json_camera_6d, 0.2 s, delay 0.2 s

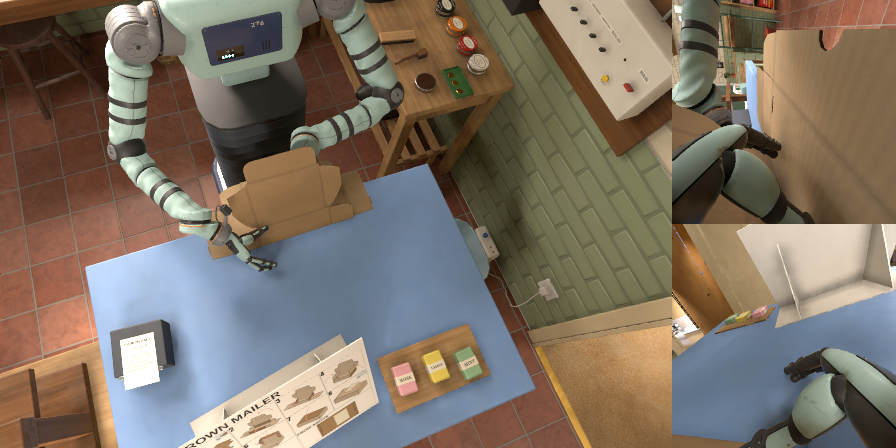R -180 62 1166, 80 -11 59, 24 96 -16, 81, tips 19 -11 101, 18 89 104, 3 90 105. L -138 -38 1244, 21 84 51, 90 -37 23, 81, tips 12 11 103, 15 -91 103, 4 -90 105. Base. Camera 2031, 8 -35 -93
{"right": {"position": [-0.180, 0.062, 1.166], "rotation": [0.543, -0.273, -0.794, 0.245, 0.956, -0.162], "gripper": 0.081, "thumb": [0.019, -0.011, 0.101], "index": [0.018, 0.089, 0.104], "middle": [0.003, 0.090, 0.105]}, "left": {"position": [-0.138, -0.038, 1.244], "rotation": [-0.375, -0.409, 0.832, 0.903, -0.365, 0.227], "gripper": 0.081, "thumb": [0.012, 0.011, 0.103], "index": [0.015, -0.091, 0.103], "middle": [0.004, -0.090, 0.105]}, "base": [0.000, 0.000, 0.000]}

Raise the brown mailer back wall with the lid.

{"right": {"position": [-0.184, 0.056, 1.177], "rotation": [0.599, -0.318, -0.735, 0.262, 0.945, -0.195], "gripper": 0.081, "thumb": [0.014, -0.015, 0.100], "index": [0.018, 0.089, 0.104], "middle": [0.003, 0.090, 0.105]}, "left": {"position": [-0.137, -0.034, 1.249], "rotation": [-0.367, -0.407, 0.837, 0.901, -0.380, 0.210], "gripper": 0.074, "thumb": [0.013, 0.010, 0.103], "index": [0.020, -0.086, 0.106], "middle": [0.004, -0.090, 0.106]}, "base": [0.000, 0.000, 0.000]}
